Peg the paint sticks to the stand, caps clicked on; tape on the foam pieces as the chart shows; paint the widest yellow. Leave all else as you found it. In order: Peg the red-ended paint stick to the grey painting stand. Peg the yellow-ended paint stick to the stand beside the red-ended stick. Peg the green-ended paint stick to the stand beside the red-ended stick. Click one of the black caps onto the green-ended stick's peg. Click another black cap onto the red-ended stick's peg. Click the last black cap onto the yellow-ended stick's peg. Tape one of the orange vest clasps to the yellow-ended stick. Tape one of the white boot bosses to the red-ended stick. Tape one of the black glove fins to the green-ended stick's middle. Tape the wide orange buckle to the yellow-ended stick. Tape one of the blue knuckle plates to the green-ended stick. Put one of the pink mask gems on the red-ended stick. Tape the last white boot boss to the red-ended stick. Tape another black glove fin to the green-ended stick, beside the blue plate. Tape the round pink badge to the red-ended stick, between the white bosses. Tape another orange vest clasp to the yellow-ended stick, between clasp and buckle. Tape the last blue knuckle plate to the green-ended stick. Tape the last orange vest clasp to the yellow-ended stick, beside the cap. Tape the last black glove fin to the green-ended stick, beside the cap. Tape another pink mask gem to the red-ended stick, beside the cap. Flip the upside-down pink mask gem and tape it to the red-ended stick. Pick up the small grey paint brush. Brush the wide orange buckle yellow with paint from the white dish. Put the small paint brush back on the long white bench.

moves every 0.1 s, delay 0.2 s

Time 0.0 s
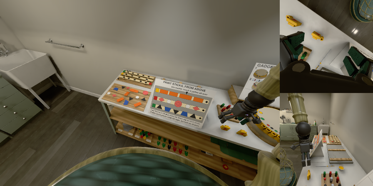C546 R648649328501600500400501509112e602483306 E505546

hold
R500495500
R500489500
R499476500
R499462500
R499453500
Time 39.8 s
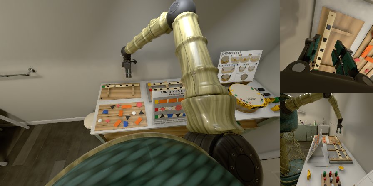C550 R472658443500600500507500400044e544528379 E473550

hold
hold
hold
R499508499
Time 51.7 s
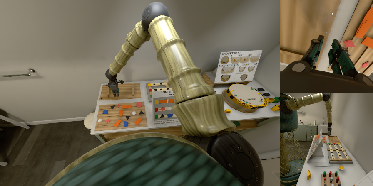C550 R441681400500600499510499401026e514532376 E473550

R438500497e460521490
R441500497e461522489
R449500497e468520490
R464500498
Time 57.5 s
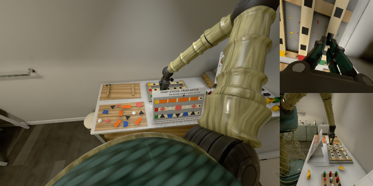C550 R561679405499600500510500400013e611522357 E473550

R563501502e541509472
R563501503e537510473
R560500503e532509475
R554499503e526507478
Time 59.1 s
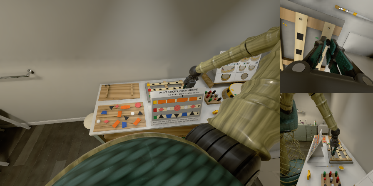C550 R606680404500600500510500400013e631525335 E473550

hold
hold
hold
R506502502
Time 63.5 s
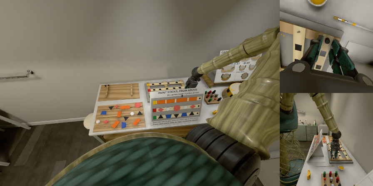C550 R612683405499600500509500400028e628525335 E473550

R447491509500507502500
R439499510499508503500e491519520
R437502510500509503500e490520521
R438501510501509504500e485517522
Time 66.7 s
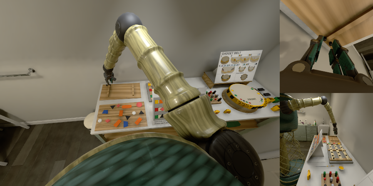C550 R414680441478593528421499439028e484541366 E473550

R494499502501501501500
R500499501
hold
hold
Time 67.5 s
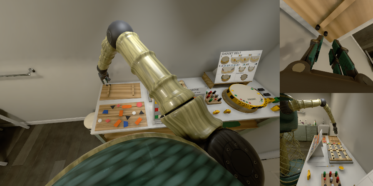C550 R408680443478593531419500442028e480543364 E473550

R503501501
R502501501
R501500500
hold
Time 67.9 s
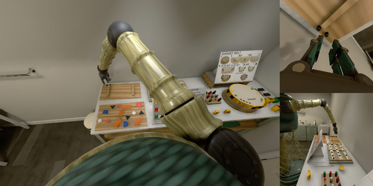C550 R409681443478593531419500442028e481543365 E473550

hold
R498505503
R495511508
R494517510
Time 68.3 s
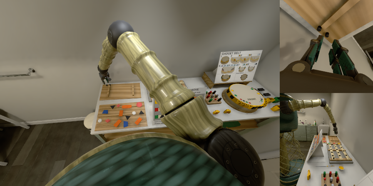C550 R408681444478593531419500442028e480544365 E473550

R494520510
R496519507
R498516503
R499513500
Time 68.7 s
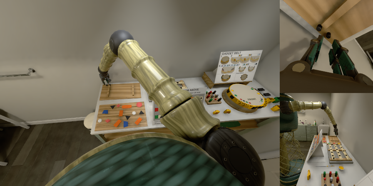C550 R406689448478593530419500442028e480555367 E473550

R500511500500500500472
R500507500
R500503500
R500499500501500500500
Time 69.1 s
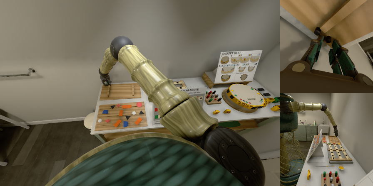C550 R406694448478593530419500442013e479559367 E473550

R500498499
R500492499
R501483500
R504469500
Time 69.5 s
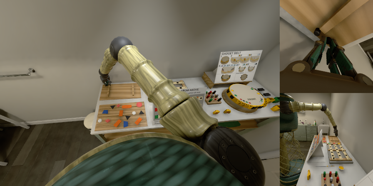C550 R406693448478593531419500442012e479558367 E473550

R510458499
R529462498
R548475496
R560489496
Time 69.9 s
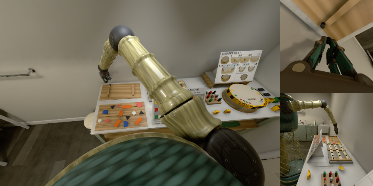C550 R412678448478592531419501442012e484542366 E473550

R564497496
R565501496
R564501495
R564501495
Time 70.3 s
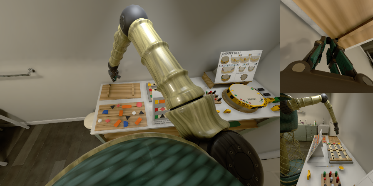C550 R438676446478592531419500442014e499529369 E473550

R564501496
R564501496
R563501496
R564501495
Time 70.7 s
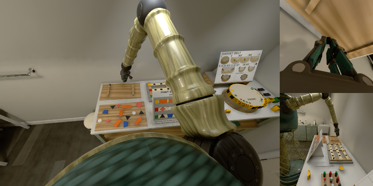C550 R466676444478592531419500442012e517523373 E473550

R564500496
R563501496
R564501496
R564501495
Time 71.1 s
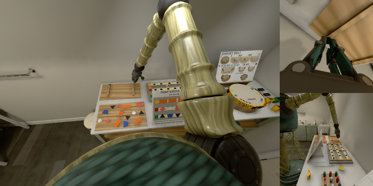C550 R493676442478593531419500442012e538519375 E473550

R564501495
R564500496
R564500495
R564500496
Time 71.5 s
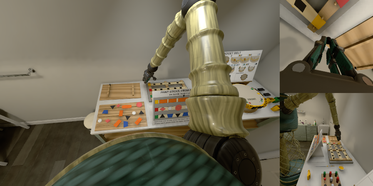C550 R521677440478593531419500442012e562518374 E473550

R564501495
R564501495
R563500495e567511479
R563500495e567513475
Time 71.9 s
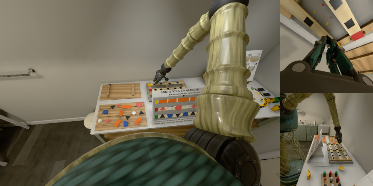C550 R549677438478593531419500442012e590520368 E473550

R563501495e563515472
R563501495
R563500496
R563500496
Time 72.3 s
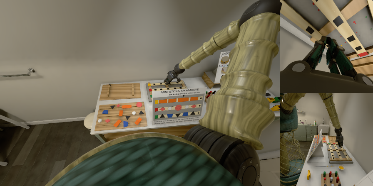C550 R576678436478593531419500442012e618527355 E473550

R563501495
R560501496
R553500496
R539499497
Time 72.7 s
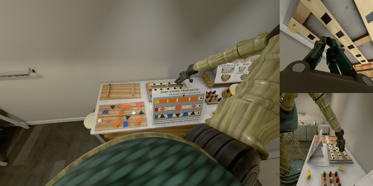C550 R603678435477592531419499442012e640537339 E473550

R524499498
R509498498
hold
R495495497
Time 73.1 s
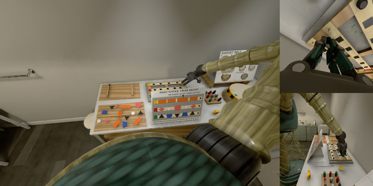C550 R613679432477592531419499442012e642540331 E473550

hold
R494495496
R497497493
R501501490e516528493
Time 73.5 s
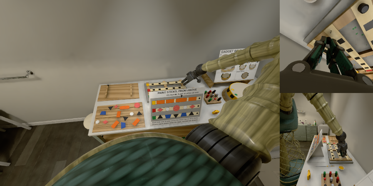C551 R608679429478593531418499442012e633534329 E473550

R501504492e518534494
R499505496e521540493
R498504498e522542493
hold
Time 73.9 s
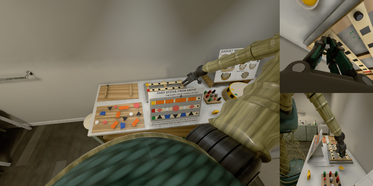C551 R608682426478593531419500442012e631532329 E473550

hold
hold
hold
hold
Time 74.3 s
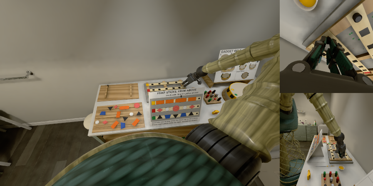C551 R609682426478593531419500442012e632532330 E473550

R497500501
R496500502
hold
hold
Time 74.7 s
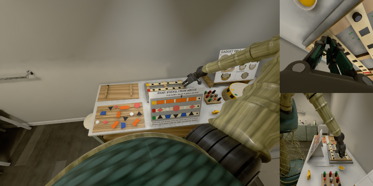C550 R610682426478593531419500442012e634533330 E473550

hold
R499502501
R500504501
R501506501
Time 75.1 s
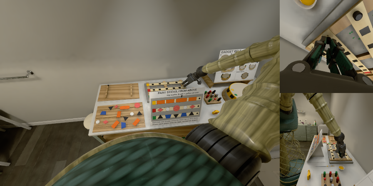C550 R610682427478593531419500442012e635534331 E473550

R500507500
R499508499
R499509499
R499510499
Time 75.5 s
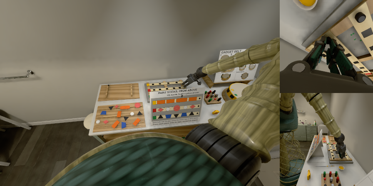C550 R612684428478592531419500442012e637537331 E473550

R499508499
R499508498
hold
hold
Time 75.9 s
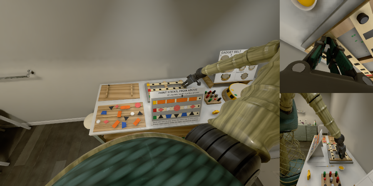C550 R613686430478592531419501442012e639540333 E473550

R500505498
R500503498
R500500498
R499498498
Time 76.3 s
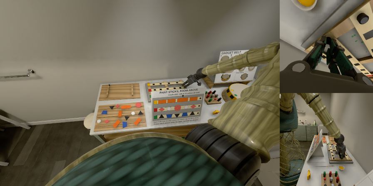C550 R616685430479593531419501442012e643541333 E473550

R499497498
hold
hold
R498497498500499499515
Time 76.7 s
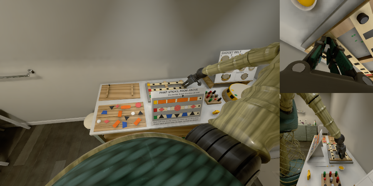C550 R614686429477592531419499442012e642541332 E473550

hold
hold
hold
R496494499
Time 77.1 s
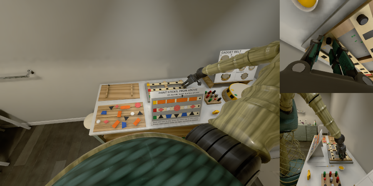C550 R613685429478593530419500441028e639539331 E473550

R496486499
R488479500500501500500
R475475501500502500500
R458479502500503499500e492500509
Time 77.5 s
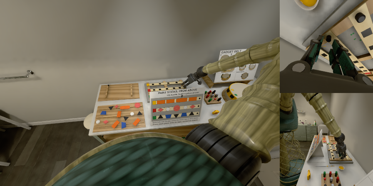C550 R610681428478593530419499442028e635534331 E473550

R443489503500504499500e490510516
R435497504500504499500e489518521
R435499504500504499500e486518523
R437499504501505500500e479513525
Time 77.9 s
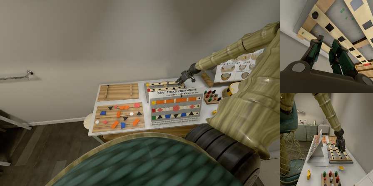C551 R588676428480593531416499446028e618523340 E473550

R441499504501505500500e472510526
R442500504501504500500e469510525
R444502503500503500500e474515522
R445503503500503500500e475514519
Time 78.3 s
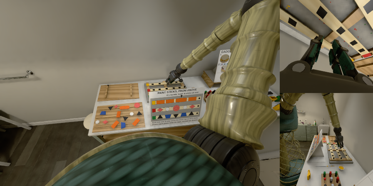C550 R567676430482593533413500452028e597515353 E473550

R449504502500504500500
R452504503500504501500
R455506504500504501500
R454507507500504502500
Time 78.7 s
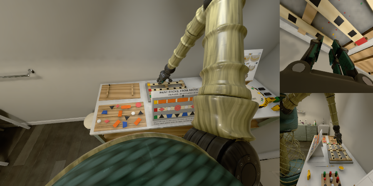C550 R548675435485593534410501457028e569512369 E473550

R447508507499504502500e435504507
R439504505500504500500e429502502
R431499502500504499500e430503498
R429498500500505499500e437506495
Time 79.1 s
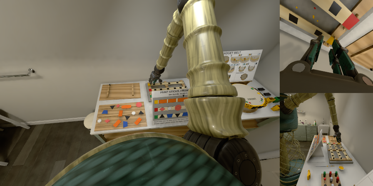C550 R523678438485593535407499463028e539514371 E473550

R431498501501505499500e446508494
R434501502501505500500e454510495
R439503505500504501500e457511494
R441505506500504501500e457512492
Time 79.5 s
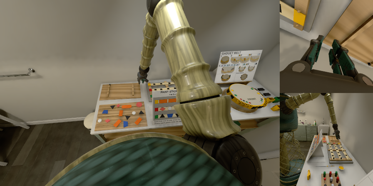C550 R497677440490593536405501470028e518517371 E473550

R438503505500505500500e459513491
R431500503500505500500e459514490
R429499502501505500500e459515489
R434500503501504500500e462517489
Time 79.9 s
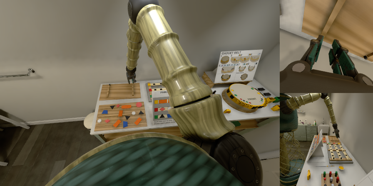C550 R469679442491593536403500477028e499522366 E473550

R437501505500504500500
R437502504500505501500
R436502504501505501500
R438501503501504500500
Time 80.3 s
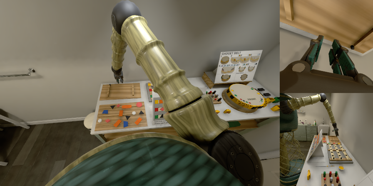C550 R441680444494593536401500484028e484531362 E473550

R442500503500504500500
R457501502500503500500
R473501502
R487500501501501501500
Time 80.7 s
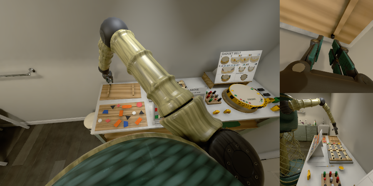C550 R418680445497593537401501489028e473542359 E473550

hold
R500499500
hold
hold
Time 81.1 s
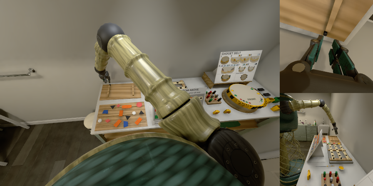C550 R414680446496593537400500490028e471543358 E473550

hold
R501500499
R502500499
R502500499
hold
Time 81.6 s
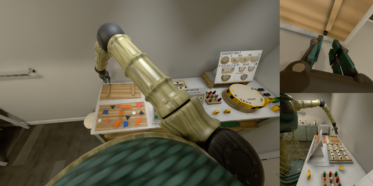C550 R414680446496593537400500490028e471543358 E473550

hold
hold
R501505503e503507505
R502511507e506514509
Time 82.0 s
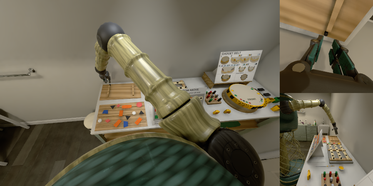C550 R415680445496593537400500490028e471543358 E473550

R503517510e504520509
R503519511
R502519507
R501516503
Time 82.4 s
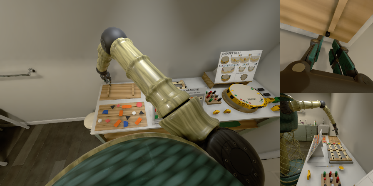C550 R416687449496593537400500490028e473550362 E473550

R500514500
R500512499500500500472
R500507500
hold
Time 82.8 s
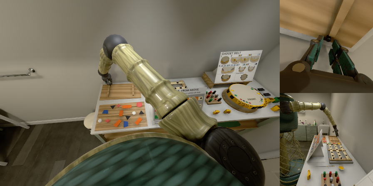C550 R416693450496593537400500490025e473556363 E473550

hold
R500498499
R500494500
R500487500
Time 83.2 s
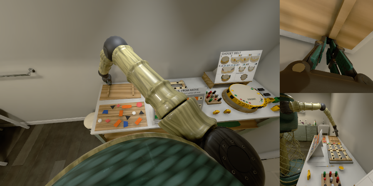C550 R416694450496593537400500490012e473557363 E473550

R500479499
R501474495
R503467485
R507463474
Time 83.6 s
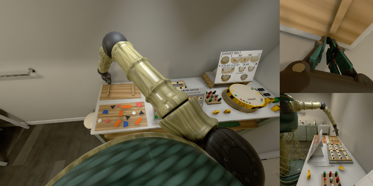C550 R416686449496593537400500490012e473549361 E473550

R513473460
R518487449
R519497448e484466471
R518500453e485475474
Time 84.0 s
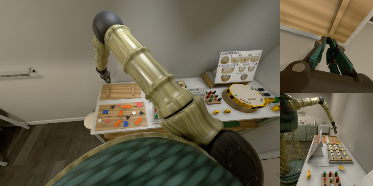C550 R420675437496593538400499490012e471534355 E473550

R513501465
R509501478
R504500490
hold
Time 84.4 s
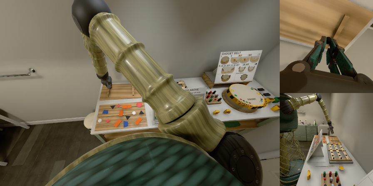C550 R428675419496593538400500490012e464521342 E473550

hold
hold
hold
hold
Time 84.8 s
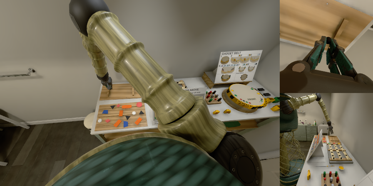C550 R428675418497593537400500491012e463521342 E473550

hold
R499500499
hold
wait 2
B501500495
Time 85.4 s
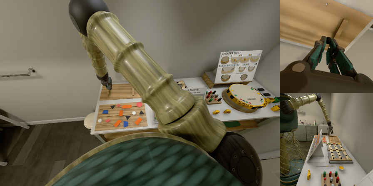C550 R428675418497593537400500491012e463521342 E473550

B503500482
R501500501 B506500465
R503500502 B509500450
B511499440
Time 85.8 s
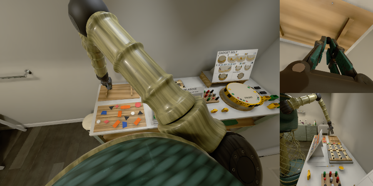C550 R428675418497593537400501491012e463521342 E473550

R502500501 B511499436
R501500499 B510499442
B509500451
B506500466
